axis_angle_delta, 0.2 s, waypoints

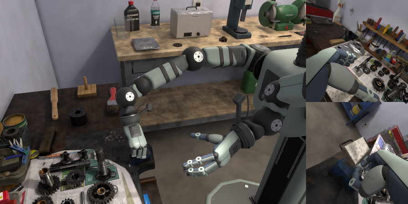R 612 25 30, 6 3 -100, -18 98 2, 0, tips 14 36 88, 16 44 89, 6 37 54, -8 34 49. L 505 193 204, 81 -48 -33, -48 -87 10, 81, tips 13 10 103, 18 -89 104, 3 -89 105, -11 -90 102. Camera 683 573 630, -18 -80 -57, -98 22 -1

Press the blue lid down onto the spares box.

right position: -0.1 -0.1 -0.2; rotation: -0.48 0.83 -0.29 0.2; thumb: 0.3 1.3 -0.8; index: 0.2 -1.2 -0.7; middle: 0.0 0.1 -0.1; ring: 0.0 0.1 -0.1
left position: 0.1 0.0 -0.1; rotation: 0.14 0.94 -0.33 0.1
